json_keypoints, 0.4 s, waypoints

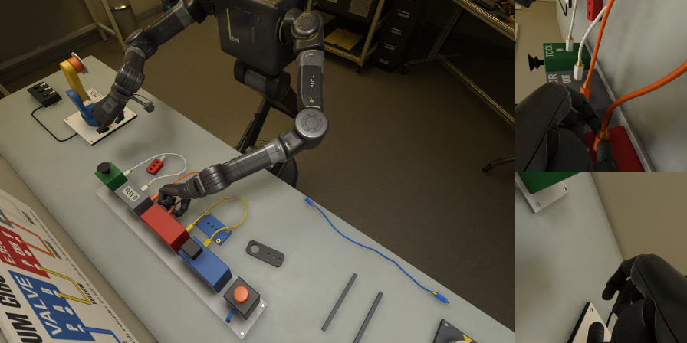R 572 -224 104, 5 -50 -87, 100 9 0, 16, tips 17 25 107, 17 68 108, 6 43 74, -10 40 66, -21 39 60. L 660 179 47, 72 -1 -70, 2 100 0, 2, tips 20 -35 105, 19 -58 108, 6 -45 63, -10 -43 56, -22 -42 51. Base. Camera 758 630 796, -44 -37 -82, -63 77 -1
{"right": {"points": [566.5, -164.5, 208.5, 554.2, -225.7, 104.5, 589.9, -222.4, 104.5], "thumb": [17.4, 24.8, 106.7], "index": [17.0, 68.2, 107.9], "middle": [6.3, 43.3, 74.0], "ring": [-9.7, 40.3, 66.1], "little": [-21.0, 38.8, 59.8]}, "left": {"points": [574.2, 180.4, 130.5, 660.2, 189.7, 46.7, 659.8, 167.7, 46.7], "thumb": [20.2, -34.8, 105.5], "index": [18.8, -58.4, 107.8], "middle": [6.4, -45.2, 62.6], "ring": [-10.4, -42.8, 56.0], "little": [-22.4, -42.1, 51.1]}, "base": [0.0, 0.0, 0.000]}

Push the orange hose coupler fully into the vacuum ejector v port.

{"right": {"points": [568.2, -164.1, 207.7, 555.8, -225.3, 103.6, 591.6, -222.0, 103.6], "thumb": [17.3, 24.8, 106.7], "index": [16.9, 68.1, 107.9], "middle": [6.3, 43.5, 73.7], "ring": [-9.8, 40.5, 65.3], "little": [-20.7, 38.7, 59.9]}, "left": {"points": [574.4, 181.0, 128.6, 660.9, 190.0, 45.4, 660.7, 170.0, 45.4], "thumb": [20.3, -55.8, 92.7], "index": [23.5, -36.0, 90.8], "middle": [6.5, -44.4, 63.1], "ring": [-10.7, -42.3, 55.8], "little": [-22.0, -42.1, 51.0]}, "base": [0.4, 0.0, 0.000]}
